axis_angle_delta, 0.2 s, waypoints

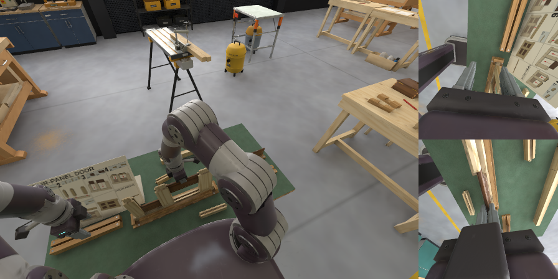R 402 -68 995, 0 -10 -100, 100 -1 0, 7. L 329 300 1065, -1 -1 -100, 100 -1 -1, 54. Base. Camera 14 -30 1699, 60 -27 -75, -41 -91 0

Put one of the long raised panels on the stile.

right position: 0.0 0.0 -7.0; rotation: -0.58 -0.81 -0.06 0.6; gripper: 0.0
left position: -0.1 0.0 0.0; rotation: 0.89 0.30 0.33 0.6
base: 0.0 0.0 -0.1
